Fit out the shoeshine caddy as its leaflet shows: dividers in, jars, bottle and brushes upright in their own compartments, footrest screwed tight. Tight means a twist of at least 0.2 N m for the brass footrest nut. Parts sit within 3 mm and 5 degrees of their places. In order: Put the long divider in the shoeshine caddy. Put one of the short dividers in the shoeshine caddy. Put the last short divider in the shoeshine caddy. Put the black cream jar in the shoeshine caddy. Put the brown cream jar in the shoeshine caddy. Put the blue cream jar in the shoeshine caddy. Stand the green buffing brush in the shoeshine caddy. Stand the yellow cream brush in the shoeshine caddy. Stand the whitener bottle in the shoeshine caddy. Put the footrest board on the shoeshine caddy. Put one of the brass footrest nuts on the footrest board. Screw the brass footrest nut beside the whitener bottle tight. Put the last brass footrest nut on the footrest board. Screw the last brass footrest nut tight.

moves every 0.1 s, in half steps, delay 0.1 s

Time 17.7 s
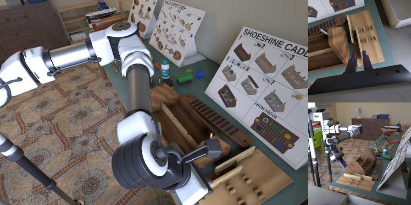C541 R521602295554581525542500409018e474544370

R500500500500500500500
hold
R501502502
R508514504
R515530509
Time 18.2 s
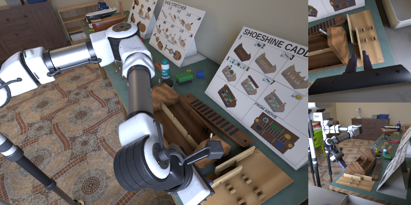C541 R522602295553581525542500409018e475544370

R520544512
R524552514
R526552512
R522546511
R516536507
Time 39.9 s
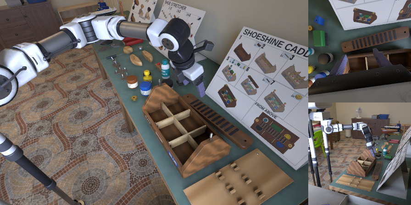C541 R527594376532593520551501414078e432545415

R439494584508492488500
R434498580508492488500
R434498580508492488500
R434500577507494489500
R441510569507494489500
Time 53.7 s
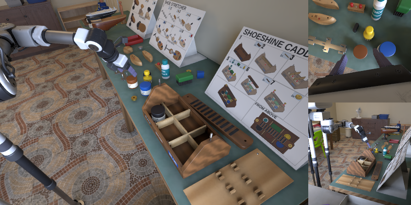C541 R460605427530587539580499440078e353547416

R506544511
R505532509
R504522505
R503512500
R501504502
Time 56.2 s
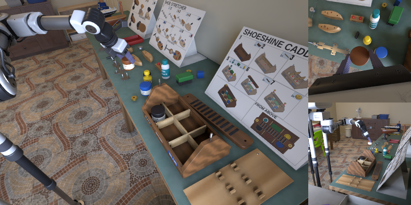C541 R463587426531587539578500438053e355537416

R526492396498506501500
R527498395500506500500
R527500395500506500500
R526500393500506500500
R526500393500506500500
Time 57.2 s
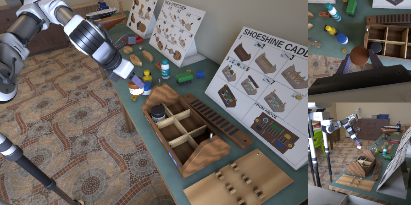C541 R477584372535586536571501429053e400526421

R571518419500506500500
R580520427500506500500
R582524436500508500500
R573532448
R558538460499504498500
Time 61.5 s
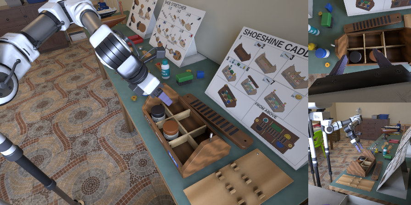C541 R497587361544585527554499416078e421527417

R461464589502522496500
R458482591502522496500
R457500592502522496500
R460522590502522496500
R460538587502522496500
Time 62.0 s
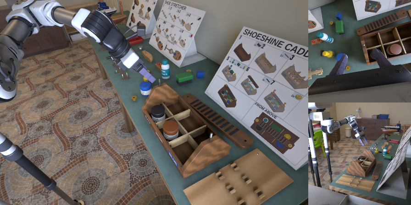C541 R487581385552583519536499407078e383530422

R462550583503520497500
R463554577502518499500
R467554571502518499500
R471548563500516497500
R477538547502512499500
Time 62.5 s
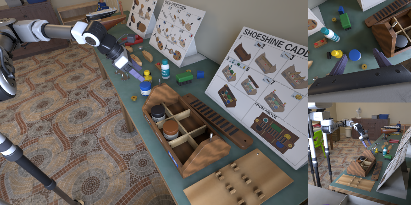C541 R477594406557582511519500402078e356543417

R484528534502508499500
R491516518
hold
R498500501
hold
R501502502
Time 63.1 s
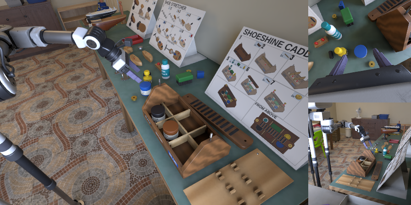C541 R474599412558581509515500401078e350548414

R506514501
R511528501
R518542503
R521550503
R520550502
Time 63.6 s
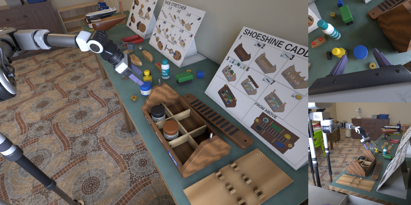C541 R477605413558581509515500401078e352551415

R515544503e518522506
R511532501
R507522499
R504512502
hold
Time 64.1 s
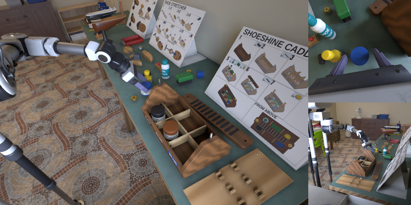C541 R481615413558581509515500401078e357557417

R500500500
hold
R500500500500502500460
R500500500500502500460
R500500500500500500460
R499500498500500500460
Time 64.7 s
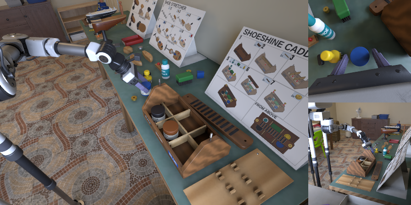C541 R481615413558581508514500401065e357557417

R500500500500500500460
R500500500500500500490
R500496500500500500490
R500476500500500500490
R500450500
R502424499
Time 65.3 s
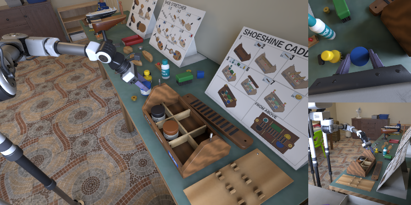C541 R481614413558581508514500401053e357556417

R502406496
R505394488500504500500
R509392477500508500500
R515392467500510500500
R518396459500512500500
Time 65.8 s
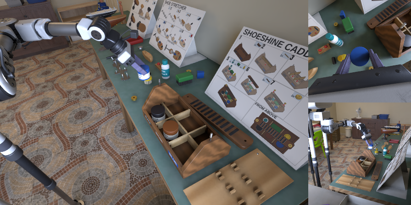C541 R482589410558581507511500401053e357542417

R524408444499514498500
R528422427499514498500
R536446411500514500500
R541468402500514500500
R542488396500512500500
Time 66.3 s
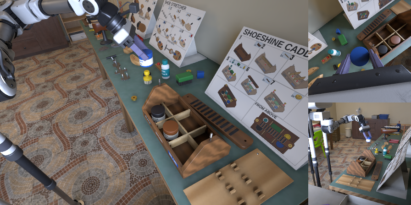C541 R488567393559581500500500400053e367529419

R540496395499512498500
R542498393499512498500
R542500393500512500500
R542500393500512500500
R542500393500512500500
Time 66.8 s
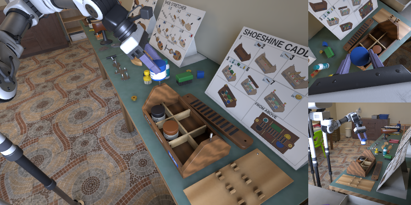C541 R499566365558581493489500401053e390521421

R542502393499512498500
R540510395499512498500e611512481
R537530403499514498500e607534482
R534554412500514500500
R527576429500514500500
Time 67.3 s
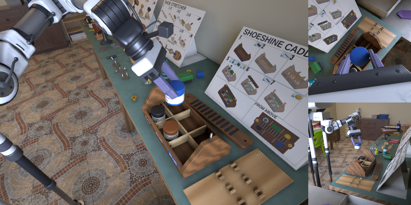C541 R510569338557581486477500403053e418520416

R518590444500512500500
R514594460499510498500
R510588471499508498500
R504572486
R499552496
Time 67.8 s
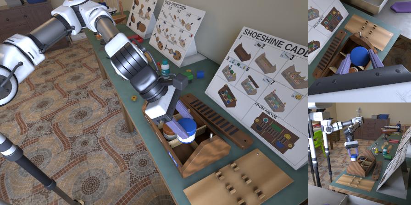C541 R515591323556581481468500405053e435531412

R498526501
R498508501
hold
R500500500
R500502500
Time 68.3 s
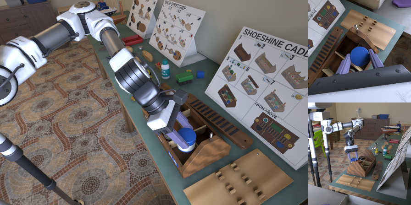C541 R515598323556581480467500406053e437536412

R501514502
R501526502
R503538500
R502546499e507524499
R500546500
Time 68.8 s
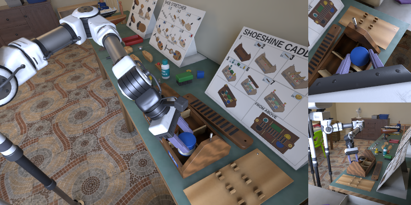C541 R515605323556581480467500405053e437540412

R497538500
R497528500
R500518500
R500510500
hold
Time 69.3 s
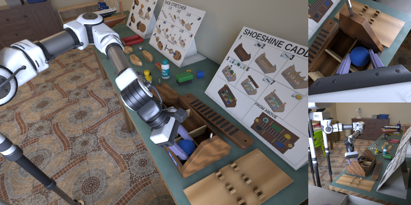C541 R515612323556581480467500405053e438545411

hold
R500500500
hold
hold
hold
R500502500500500500510
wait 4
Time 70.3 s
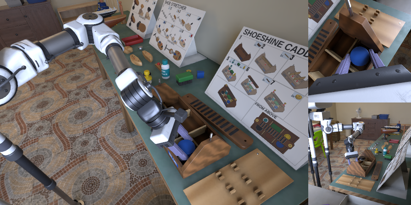C541 R515612323556581481467500405062e439545411

hold
R500494500
R500482500
R498470501
R494458502
R491452502
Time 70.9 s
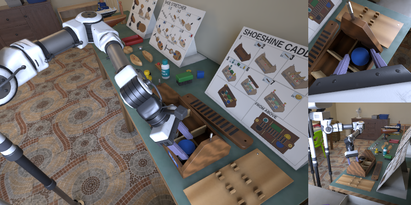C541 R515609323556581481467500406063e438543412

R488454505
R488464505
R493480504
hold
hold
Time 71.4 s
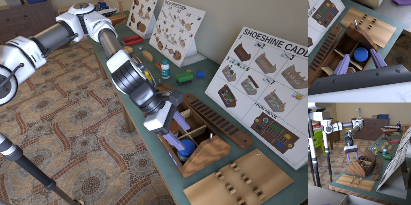C541 R513599324556581480467500406063e435537413

R504494520500496500507e487488506
R504488543500492500500
R506480567500488500500
R508476582500486500500
R509474593501484502500
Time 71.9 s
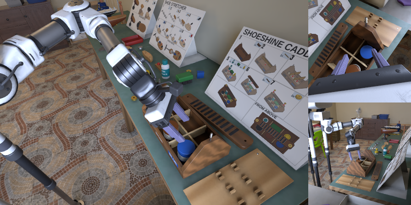C541 R513597332557581483472500404070e429534415

R510472598501482502500
R510472600500482500500
R510474603500480500500
R510480603500480500500e446482510
R510486603500480500500e454486507
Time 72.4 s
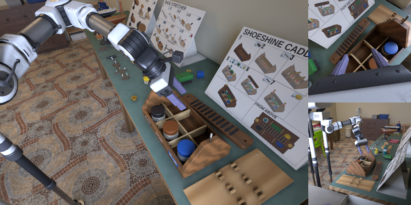C541 R516589358558581493488500401070e413530420

R509492606502480499500
R509500606500482500500
R508510605501482502500
R508516605501480502500
R510522603502480499500
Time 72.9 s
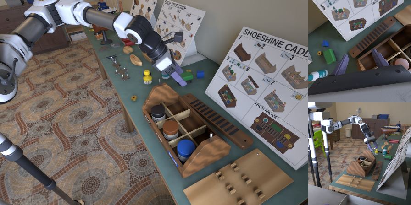C541 R519588385558581503505500400070e403529422

R508526602502480499500
R507530600500482500500
R509530599500482500500
R507528590500482500500
R505524579500484500500
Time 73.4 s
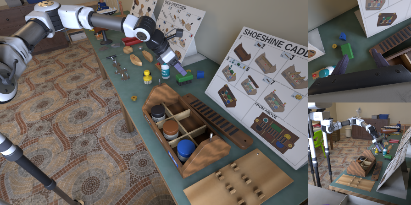C541 R521595412557581513522500403070e400535423

R504518561502488499500
R503514544502492499500
R503508523
hold
R500498500
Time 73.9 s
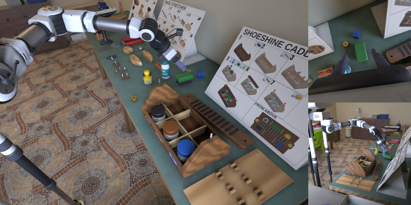C541 R523600427556581519531500405070e400539424

hold
hold
hold
R506514501
R510528502
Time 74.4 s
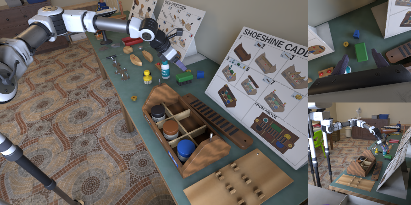C541 R523600427556581519531500405070e400539424

R514540504
R516546507
R517546504
R514540504501500502500
R510530502
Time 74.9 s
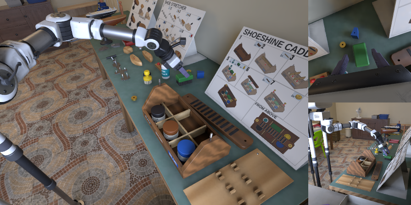C541 R527610428556581519531500405070e404545424

R507520502500500500500
R504512502
hold
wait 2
R500498500500500500460
R500498500500500500460
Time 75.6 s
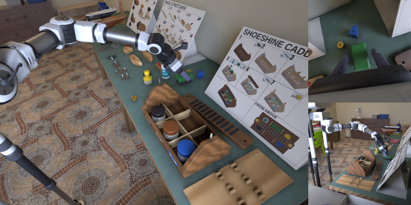C541 R528614429556581519531500405070e407548423

R500500500500500500460
hold
R500500500500500500460
R500500500500500500490
R500488500500500500490
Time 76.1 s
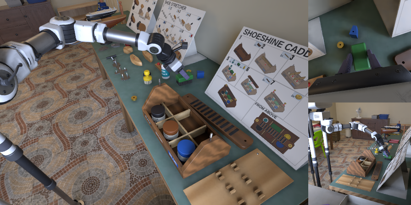C541 R528614429556581519531500405045e407547423

R500466500500500500490
R499438498e494460499
R499418496e496448498
R500416484500506500500
R500430469500520500500
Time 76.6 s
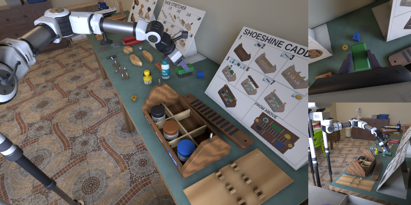C541 R528600428556581519531500405045e406540423

R499446454500530500500
R499458442500536500500
R499464436498536501500
R498468434498538501500
R498472434499538498500
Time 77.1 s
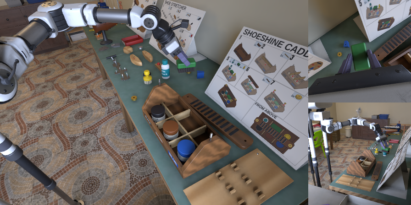C541 R527588414558581502503501400045e403535423

R495478431499538498500
R496484429500538500500
R497488427498538501500
R497492427498538501500
R494498427500538500500
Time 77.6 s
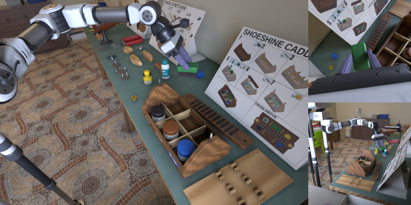C541 R526583396556581482469500405045e404537423

R495500424500538500500
R494502427498536501500
R494506427498536501500
R494510427499538498500
R493512428499538498500
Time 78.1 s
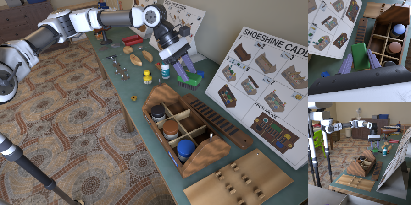C541 R525584376546581464438500421045e409542423

R491514430500538500500
R493518431500538500500
R493522431500538500500
R493528438498534501500
R494534448498528501500
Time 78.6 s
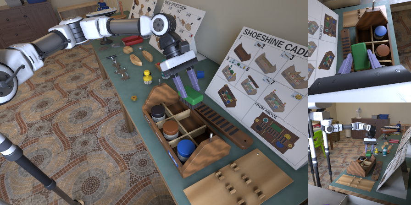C541 R522588358531581450415500447045e418548420

R495538468500518500500
R499540486
R500534497
hold
hold
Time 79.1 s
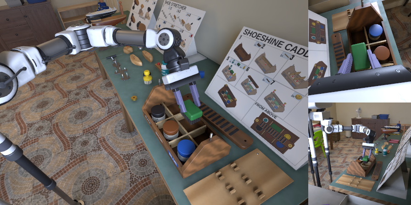C541 R522598352526581447410500456045e423554419

R498498501
hold
R500510500
R503528500
R503544500
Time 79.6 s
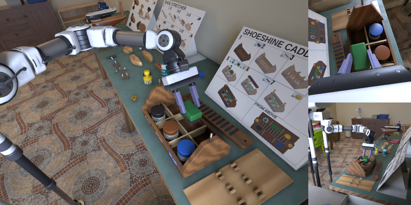C541 R522599352526581447410500456045e423554419

R500552500
R498546501
R500534500
R500520500
hold
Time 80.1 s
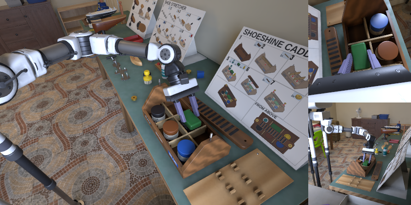C541 R522610352526581447410500456045e423560418

hold
R500500500
hold
hold
R500502500
R500504500
R500500500
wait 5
R500500500500500500511
hold
hold
